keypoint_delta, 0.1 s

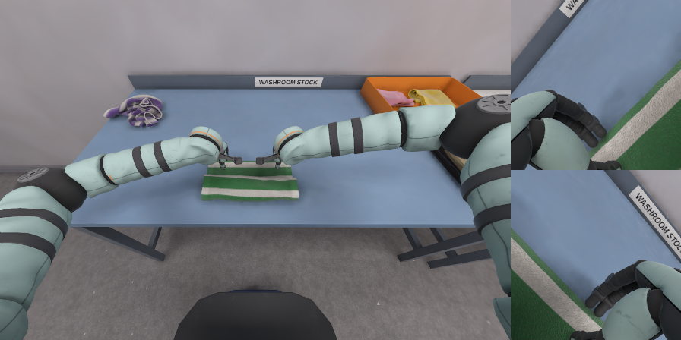R 75 459 382, 0 100 0, -1 0 100, 26, tips 13 20 104, 18 59 105, 4 59 105. L -108 458 382, 0 100 0, 0 0 -100, 26, tips 13 -20 104, 18 -59 105, 3 -58 105. Base. Head 0 40. Camera 1281, 0 80 61, 100 0 0

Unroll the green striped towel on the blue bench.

R500506500t500500500i500500500m500500500 L500507500t500500500i500500500m500500500
